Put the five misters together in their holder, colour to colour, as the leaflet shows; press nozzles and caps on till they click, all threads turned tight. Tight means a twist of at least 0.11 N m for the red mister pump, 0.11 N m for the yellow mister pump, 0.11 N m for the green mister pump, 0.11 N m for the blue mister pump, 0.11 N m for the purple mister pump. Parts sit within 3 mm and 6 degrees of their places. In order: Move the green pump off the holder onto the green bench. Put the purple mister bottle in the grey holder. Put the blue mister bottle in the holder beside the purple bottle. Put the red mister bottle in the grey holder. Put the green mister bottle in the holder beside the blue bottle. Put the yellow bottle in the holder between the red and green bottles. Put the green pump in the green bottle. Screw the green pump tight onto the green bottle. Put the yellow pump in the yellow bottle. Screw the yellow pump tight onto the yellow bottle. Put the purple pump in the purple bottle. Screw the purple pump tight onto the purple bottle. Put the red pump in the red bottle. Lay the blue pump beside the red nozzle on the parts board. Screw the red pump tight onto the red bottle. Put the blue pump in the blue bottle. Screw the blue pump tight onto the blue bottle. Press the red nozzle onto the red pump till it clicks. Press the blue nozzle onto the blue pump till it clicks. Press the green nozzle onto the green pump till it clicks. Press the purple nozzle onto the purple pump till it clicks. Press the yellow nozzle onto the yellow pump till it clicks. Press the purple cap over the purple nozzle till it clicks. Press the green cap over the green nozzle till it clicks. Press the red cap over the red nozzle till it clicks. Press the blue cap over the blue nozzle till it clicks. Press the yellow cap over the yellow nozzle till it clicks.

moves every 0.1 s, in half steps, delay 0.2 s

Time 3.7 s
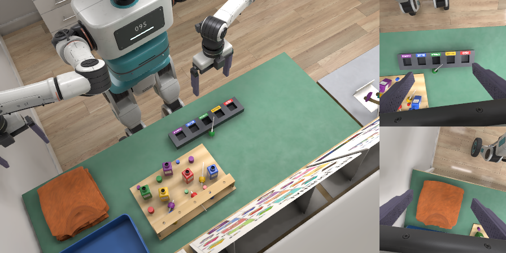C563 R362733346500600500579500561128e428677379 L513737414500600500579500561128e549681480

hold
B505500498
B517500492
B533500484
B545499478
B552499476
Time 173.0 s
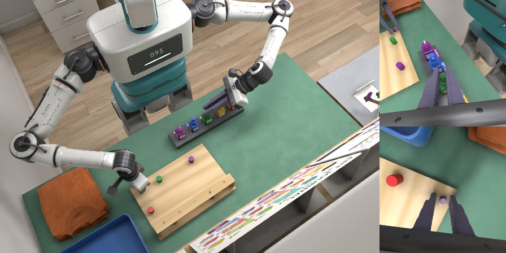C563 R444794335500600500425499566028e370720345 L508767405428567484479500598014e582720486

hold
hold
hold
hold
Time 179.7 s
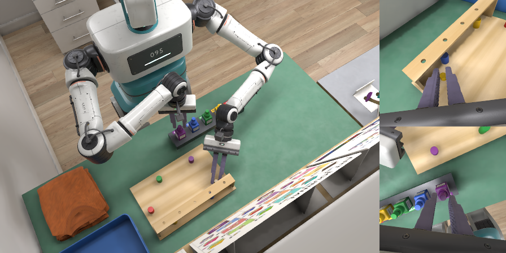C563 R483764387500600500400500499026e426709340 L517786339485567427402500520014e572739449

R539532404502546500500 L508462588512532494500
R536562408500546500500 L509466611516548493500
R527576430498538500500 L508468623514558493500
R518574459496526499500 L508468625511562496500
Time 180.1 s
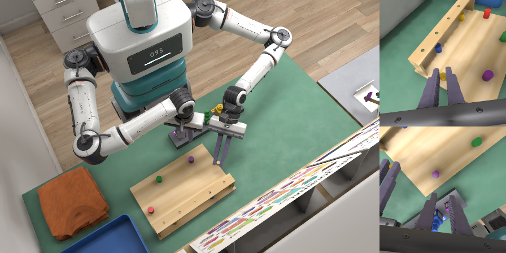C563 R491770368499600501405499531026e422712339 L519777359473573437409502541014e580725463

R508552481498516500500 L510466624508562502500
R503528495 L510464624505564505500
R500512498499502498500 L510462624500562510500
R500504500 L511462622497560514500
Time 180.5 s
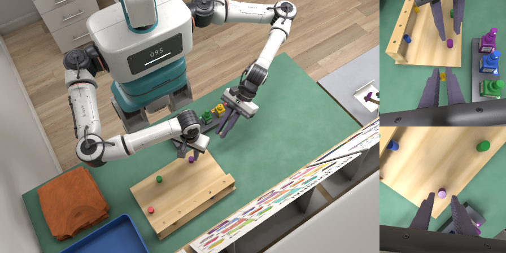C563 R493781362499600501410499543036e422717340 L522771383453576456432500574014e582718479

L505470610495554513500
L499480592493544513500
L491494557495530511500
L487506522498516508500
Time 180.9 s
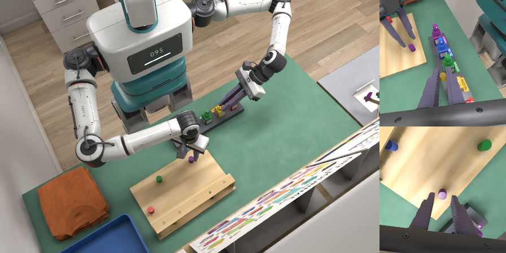C563 R493782362500600500410500544036e421718340 L523763410431569479471500596014e580714499

L491508504
L498504500500502500500
hold
L500500500
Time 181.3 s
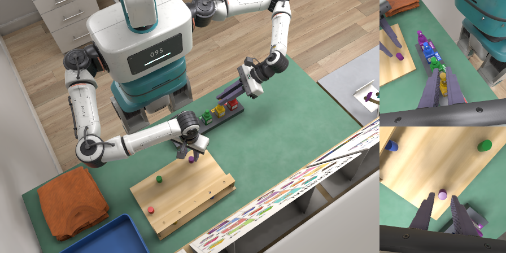C563 R493782362500600500410500544036e421718340 L521764413427567484479500598014e580715498

R500502500 L500502500
R500508500 L500510500
R501518502500500502500 L500518500500500502500
R501534502 L500516500
R501544502498502501500 L502512500
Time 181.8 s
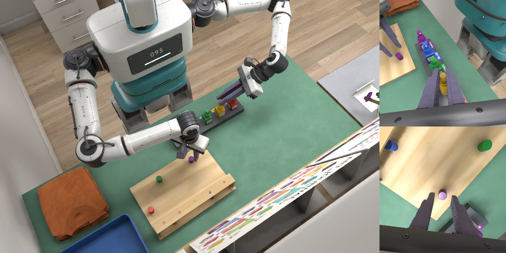C563 R493783362500600500410500544036e422719340 L521766413427567484479500598014e580715498

R500536502 L500510500
R500522500 L500512500
R500512500 L500516500
L500520500
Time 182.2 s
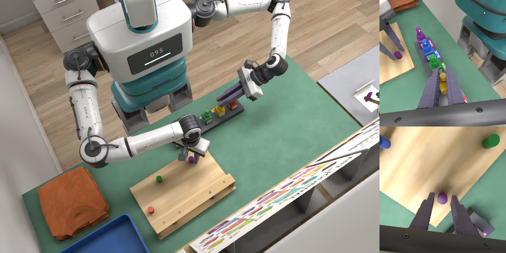C563 R494791363499600499410499544036e423722341 L521768413427566484479500598014e580716498

L502520500
R500500498 L500510500
L500496500
R500500498500500500464 L500482500
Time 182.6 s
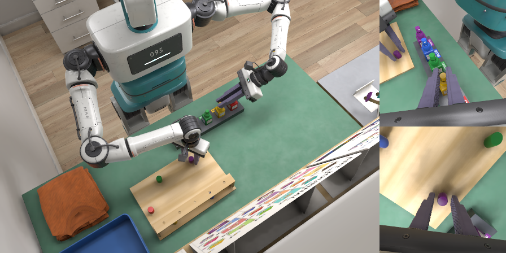C563 R494792363499600499410500544036e423723341 L521769413426565484479500598014e580716498

L500480500
hold
hold
hold
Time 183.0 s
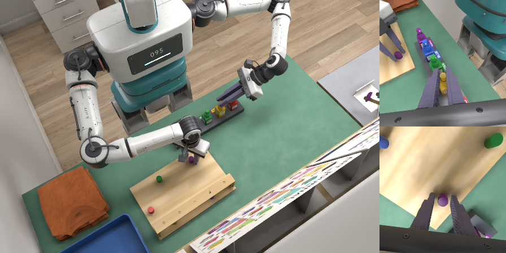C563 R494792362499600499410500544021e422723341 L521767413427566484479500598014e580716498

hold
L500510500
L500518500500500500512
L500512500
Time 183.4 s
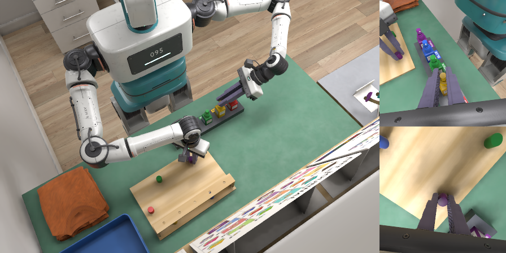C563 R494792362499600499410500544021e422722341 L521768413427566484479500598014e580716498

hold
hold
hold
R500492500
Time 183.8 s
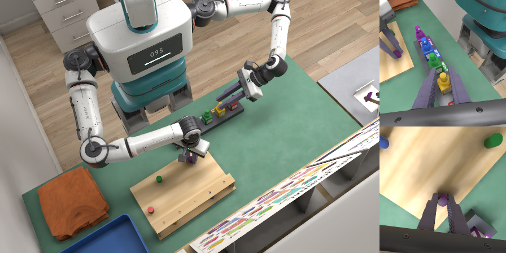C563 R494792362499600499410500544021e422722341 L521769413427566484479500598026e580716498

R500480502
R499454506500496500500 L500494500
R495430511502492500500 L500484500
R487408530502486500500 L498468500
R477398552500478500500 L492456492500500500510
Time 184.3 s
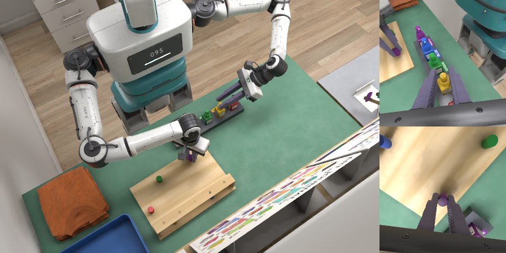C563 R493784363499600499409500542021e422718340 L521768413427566484479500598026e580716498

R471404571500474502500 L470458460500502500500e512500447
R466420582501474502500e515430506 L448468426500504500500
R465458578501476502500e511444505 L436490405500506500500
R470492567502480500500e511482505 L429508399500506500500
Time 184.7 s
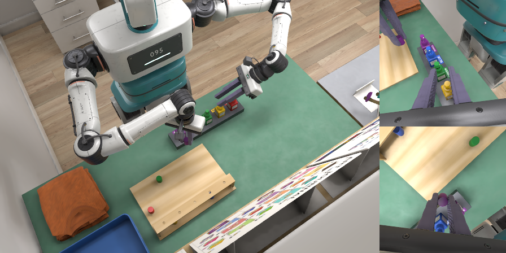C563 R488763376500600499404500527021e424705340 L517760407427567485480500598026e582716487

R482512541504486501500e506502501 L428518397500504500500
R494518515e504510501 L430524395498504500500
R499514504 L432530396498504500500
L434536396498504500500
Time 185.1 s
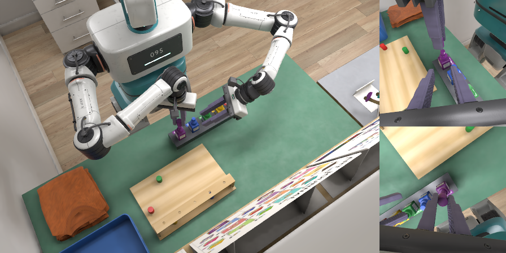C563 R483761388499600499401499514021e426704341 L501761385426567489485499599036e580721457

L436540397498504500500
L435544399498504500500
L436552403498504500500
L439558412498502500500
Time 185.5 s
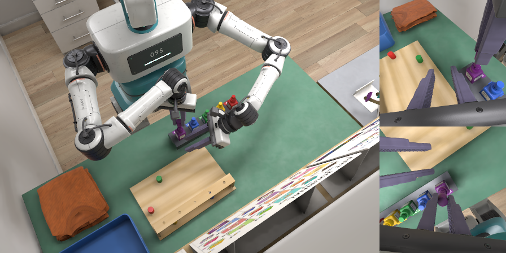C563 R483763388499600500401499514021e426704341 L486769362426567493490500599036e566726432

L444558431498502500500
L455552455
L471536475
L486520491
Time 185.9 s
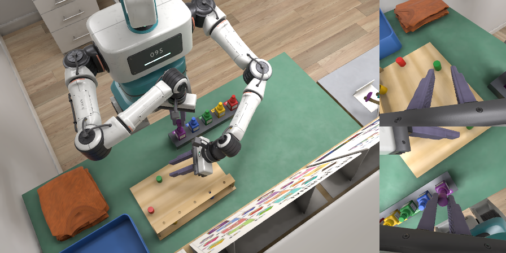C563 R483763388499600500401499514021e426704341 L472781345425566496493499600036e549731417

L494510499
L498504500
hold
hold
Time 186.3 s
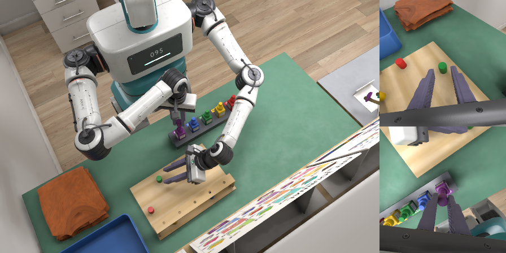C563 R483763388499600500401499514021e426704340 L469784343426567494493500600036e547733416

hold
R500510498 L496506499500502500500
R500520498 L488512499
R500518500499500498500 L476522498
R500512500 L469528499
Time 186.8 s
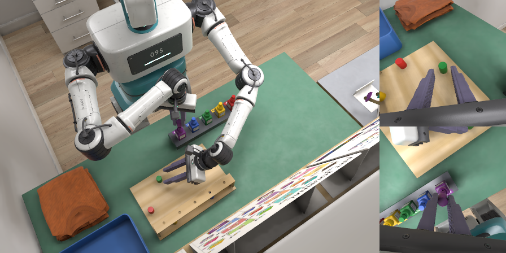C563 R483764388499600500401499514021e426705340 L469785343426567495493500600036e546733415

R500512500 L471524499500502500500
R500516500 L482516498
R500522500 L492508498
R500526500
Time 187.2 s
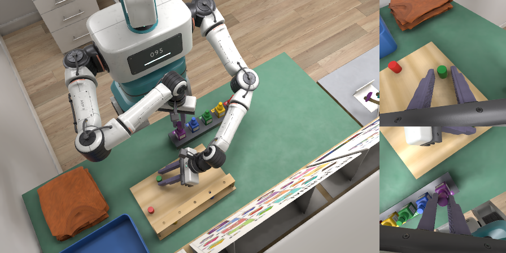C563 R483767388500600499401500514021e425707340 L463790342426567496494500600036e542736414

R500524500 L500500500
R500520500
R500516500
R500514498
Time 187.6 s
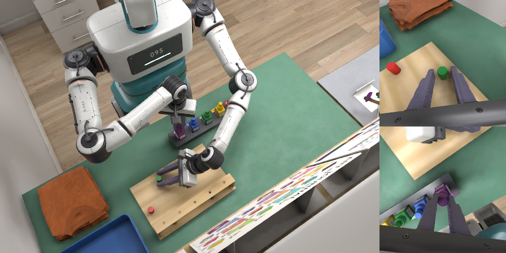C563 R483772388500600499401500514021e425709340 L462791342426567495494500600036e542736414

R500498498
R500484498 L500500498500500500464
R500482500
R500490500
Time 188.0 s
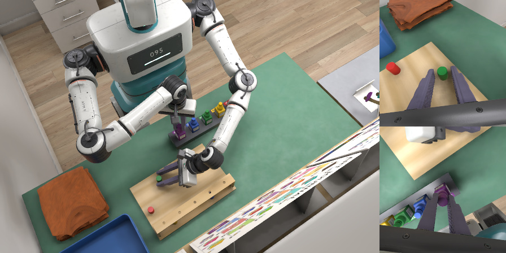C563 R483771388500600499401500514021e425708340 L462791342426567496494500600036e542736414

hold
hold
hold
hold
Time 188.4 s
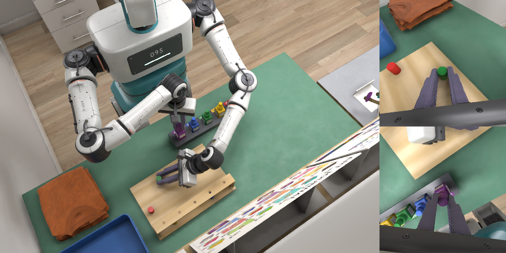C563 R483769388500600499401500514021e425708340 L462791342426567495494500600021e542736414

hold
R500492500
R500486500
hold
hold
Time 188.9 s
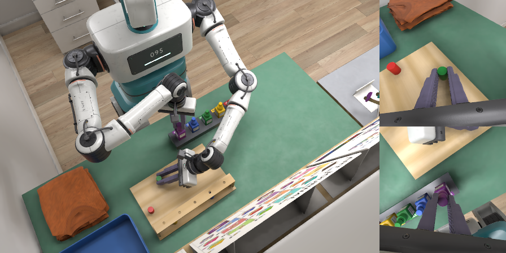C563 R483768388500600499401500514021e425707340 L462791342426567495494500600021e542736414

hold
R500510500
R500520500
R500520500
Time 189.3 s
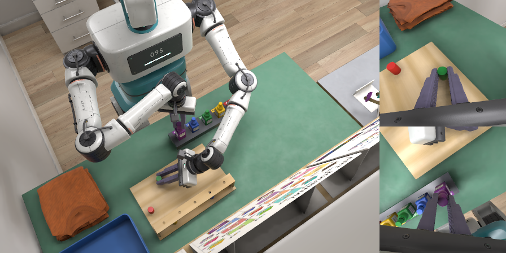C563 R483768388500600499401500514021e425707340 L462791342426567495494500600021e542736414

R500514500500500500512
R500508500
hold
hold
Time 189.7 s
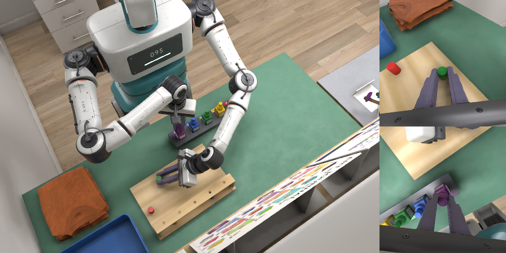C563 R483772388500600499401500514021e425709340 L462791342426567495494500600021e542736414

R500498500
R500492500 L500492500
R500482500 L501480502
R500468500 L508456510
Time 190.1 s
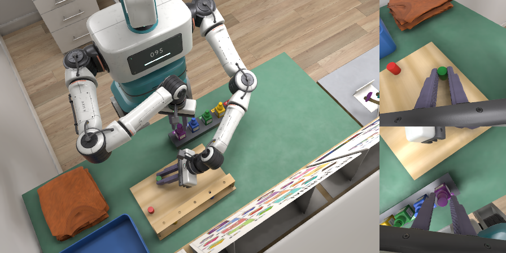C563 R483771388500600499401500514033e425709340 L462791342426567495494500600021e542736414

R497454497 L517434523
R473446483 L536426548e566458532
R442446466 L555426572e584462555
R415456449 L566436585e584474571
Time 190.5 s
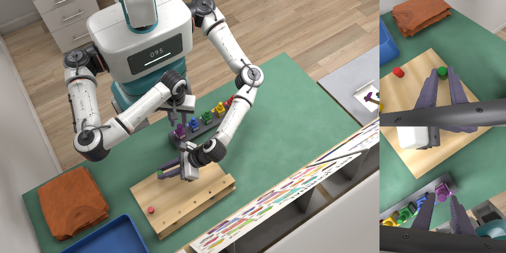C563 R480761386500600499401500514033e422704339 L467778348426567495493501600021e552729418

R401466440 L571448593501504502500e578478580
R396464437e364476503 L572458595
R399462439e361474515 L576462596
R411472448501500502500e384492522 L580468597502502499500
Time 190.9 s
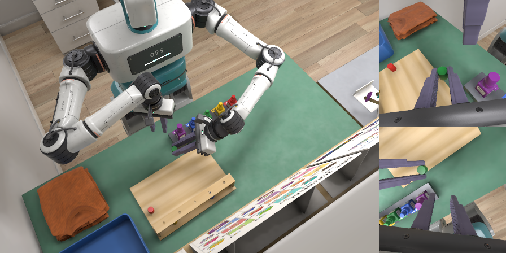C563 R460752373501600499401501514033e395700338 L482765367425566494494501600021e570723436

R430488459e413506523 L580474597
R460504476 L582480597502504500500
R486514491 L580488597
R497512497 L565502589
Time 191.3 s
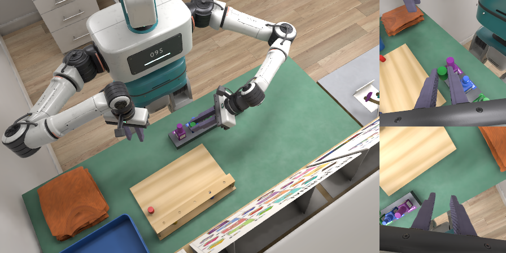C563 R445749365501600500401501514033e375700342 L500759389426567495494501600021e581720461

L546514576
L518518547
L498516518
L493510503
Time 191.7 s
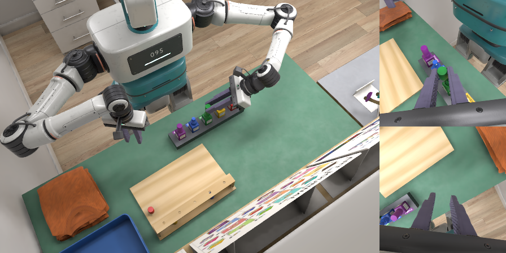C563 R444750365500600500401500514033e374701342 L510761404426567495495501600021e582719479

L498504500502502500500
L500502500
hold
L500502500
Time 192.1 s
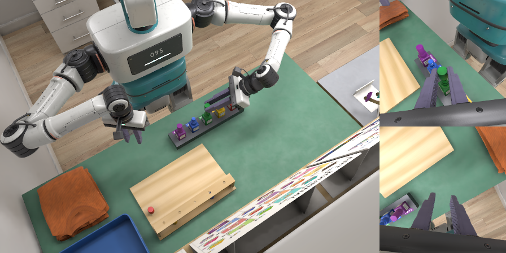C563 R444750365500600500401500514033e375701342 L509762405426567497496500600021e582719478

L500510500499500498500
L502518500
L502518500
L502512500
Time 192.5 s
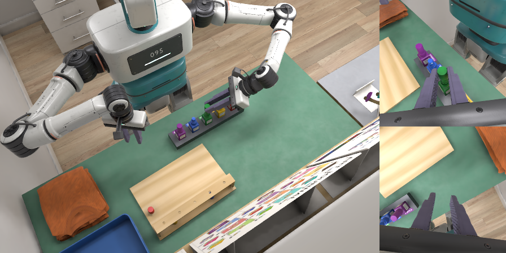C563 R444750364500600500401500514033e375701342 L509764405426567497496501600021e582720478

L500510500
L500510500
L500506500
hold
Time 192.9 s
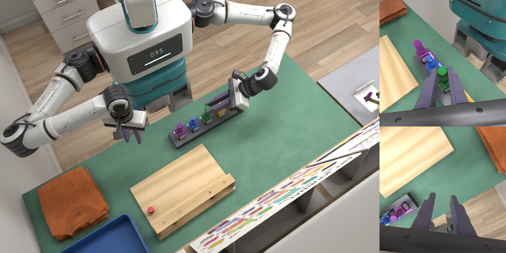C563 R444750364500600500401500514033e375701342 L509767405426567497496500600021e582721479

hold
R501500494500506498503 L500512500
R504502482501516494500 L500522500
R507518461503530486500 L500518500
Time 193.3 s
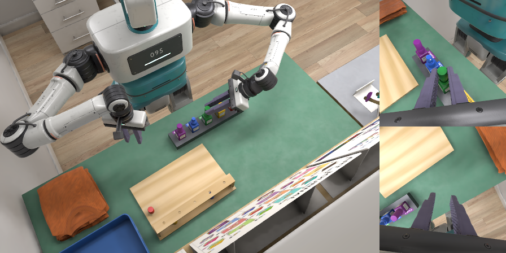C563 R444750364501600500401501516033e374701342 L509768405426567497496501600021e582721479

R508536438505542481500 L500512500
R509552416508558475500 L498512500
R512562398513572470500 L500516500
R511564390520578468500
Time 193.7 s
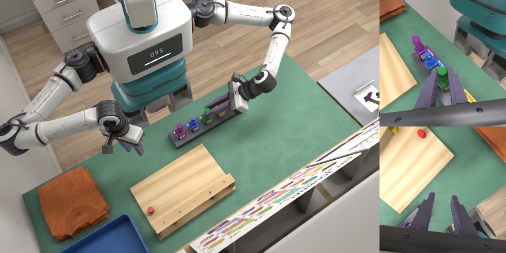C563 R446758351515599502413512547036e363707347 L509770405426567496496501600021e582722479

R510562389524578467500 L502512500
R510560389528574468500 L502498500
R511558392532570468500 L502484500
R515556411529558474500 L500482500
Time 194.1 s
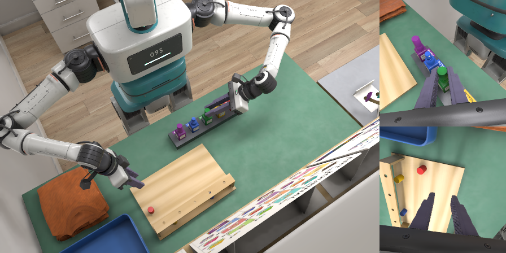C563 R448772327540592504457514589036e353713354 L509771405426567497496500600021e582722479

R517550438523544481500e507512496
R518534467513526487500
R513518489506512493500
R506508499
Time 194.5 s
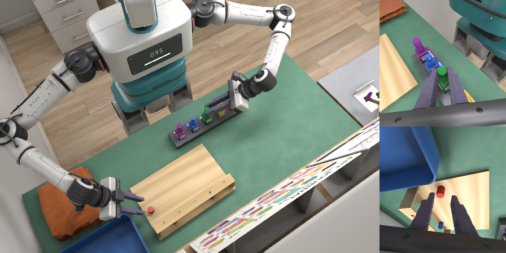C563 R451782312555583504491501600036e354716354 L509768405426567497496500600021e582721479

R504502501
hold
L500500500500500498500
hold
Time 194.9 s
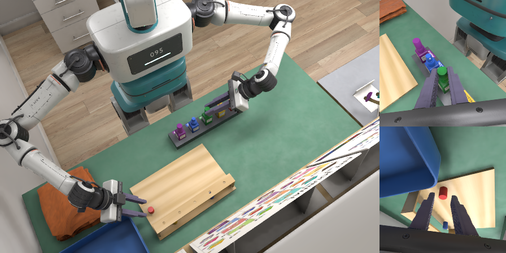C563 R452783312556583504493500600036e354717353 L509768405426567497496500600021e582721479

hold
R504508501 L502510500
R510516500 L502518500
R518528502
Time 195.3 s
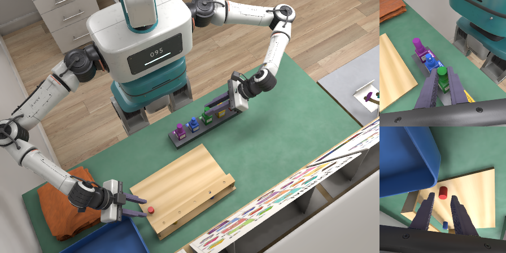C563 R453784312556583504493500600036e355717353 L509769405426568497496500600021e582722479

R524534504500502500500 L500504500
R520530503
R512520501500500500464 L502502500500500500512
R506510499
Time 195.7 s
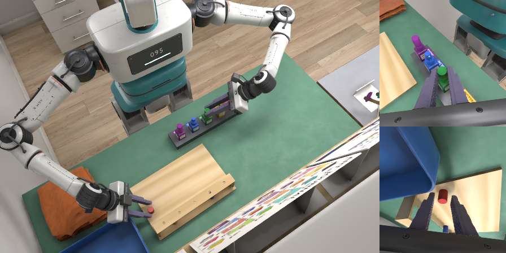C563 R457790313556583504493500600036e358719351 L509771405426568497496500600021e582722479

hold
hold
hold
hold
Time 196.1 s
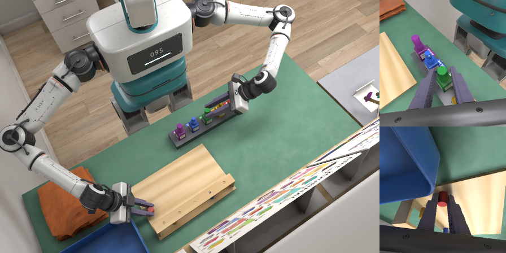C563 R458792313556583504493500600020e359720351 L509771405426567497496500600033e582722479

R500498500 L500498500
R500488500 L502490500
R503476505 L508480500
R520464527499492504500 L517464498
R539456552499482506500 L525450489e503478495
R558460577499478506500 L539450456e503482462
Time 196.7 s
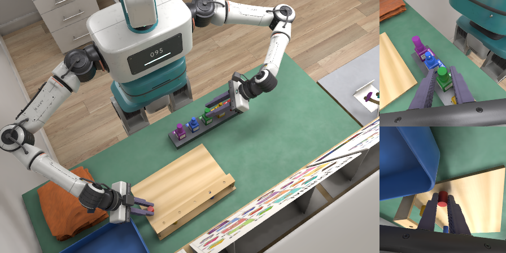C563 R458788314555583504493500600020e359719351 L511768405426568497496500600033e582721479

R570470595499476504500 L549452421e500490430
R575478600499474504500 L556454402e494488410
R575480602499474504500 L558456401
R574480604500472502500e573496470 L551462407
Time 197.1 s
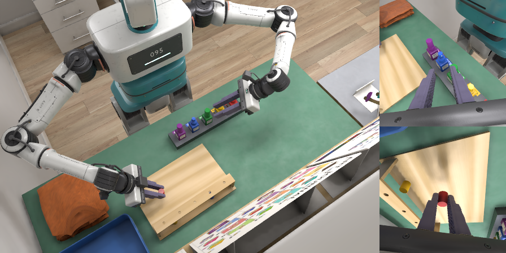C563 R472780332551585512476501597020e368718345 L520756393426567497496500600033e582717466

R573480601501472502500e579492471 L537470420
R573478601501472502500 L516488450
R574478604501472502500 L496506481
R575476602502472500500 L493510496
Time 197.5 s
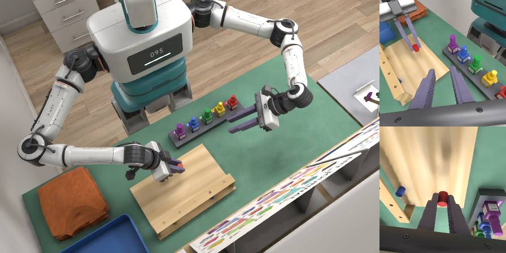C563 R488775355545587522456500590020e386717339 L530748374426567497496500600033e578714449

R573474599502472499500
R573474599503472497500
R575474602503472497500
R575472602503474497500
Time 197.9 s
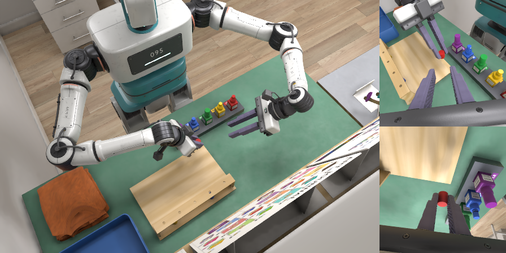C563 R505770377538587532437499578020e410716337 L529750373426567497496500600033e578715449

R573472599503474497500
R573472599503474497500
R573474599503476495500
R570482596505478495500
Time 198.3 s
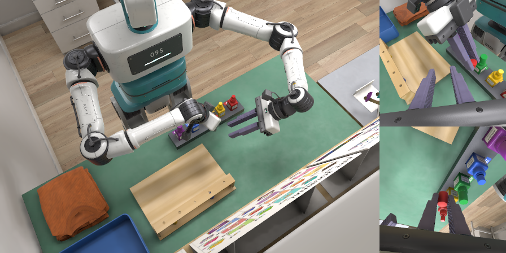C563 R522764400531586541422498562020e435714344 L529750373426568497496500600033e578715449

R562492586505480495500
R542502559503486495500
R520510529501494494500
R506508508501498496500
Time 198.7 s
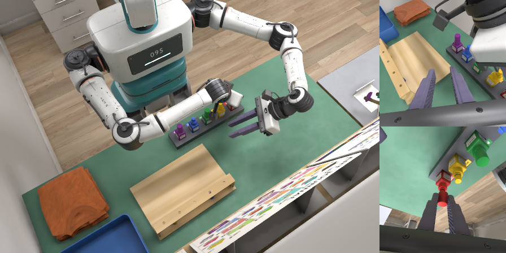C563 R536761420525584549412499548020e452714355 L529750373426568497496500600033e578715449

hold
hold
hold
R498512500 L511498490500500492500
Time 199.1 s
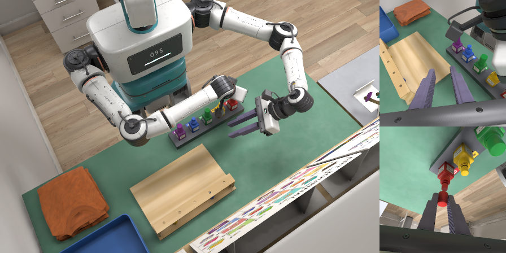C563 R538762422526583549411500547020e453715356 L529750373426567497496500600033e578715449

R498520501 L522494474501500480500
R498518500 L535494447501500459500
R500512498 L544498428503500445500
R500510498 L533502440503500453500
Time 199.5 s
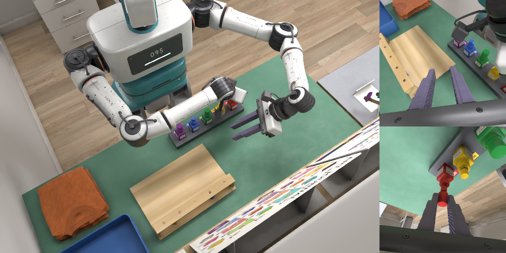C563 R537765423526583549411500547020e452717356 L534749367438579497496500600033e575709442

R500512500 L518508465501500469500
L509508486
L503504497499500496500
hold
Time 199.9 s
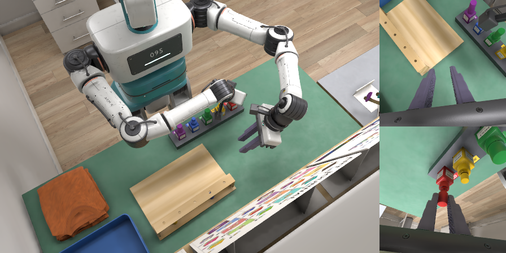C563 R537767422526583549412500547020e452718356 L538750358459591499496500600033e569703432

hold
R500510500
R500520500
R500520500
